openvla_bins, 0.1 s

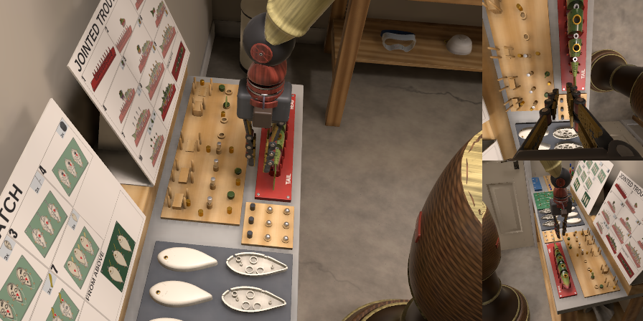R 37 -6 998, -2 66 75, 99 9 -5, 17. Base. Camera 852, 2 -65 -76

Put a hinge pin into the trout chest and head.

110 130 132 130 129 128 33 128 128 128
